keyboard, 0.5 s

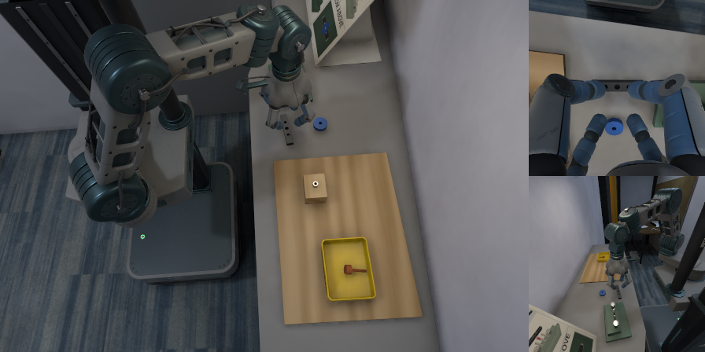R 12 732 496, 0 100 0, 57 0 82, 46, tips 0 -33 157, 32 0 157, 0 32 158, -33 0 158. Base. Camera 810, -6 91 41, 100 6 0

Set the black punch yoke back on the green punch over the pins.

> f19 s2 x1
